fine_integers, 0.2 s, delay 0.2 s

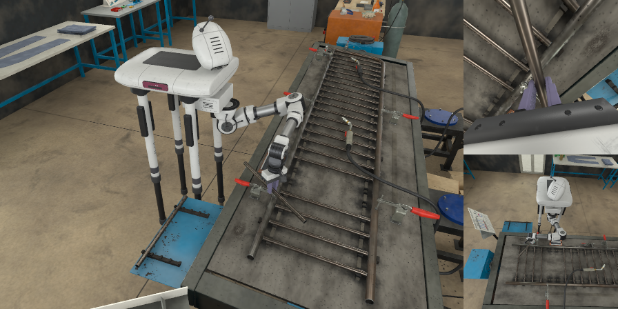R 562 -264 168, -5 1 -100, -61 -79 2, 19. Base. Camera 822 -1481 1248, -29 76 -58, 94 35 -1
56201,-26416,16842,29691,-10150,-765,1949,0,0,0

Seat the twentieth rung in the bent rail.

62225,-17891,15616,30663,-6979,-1094,49,-5,2,-3
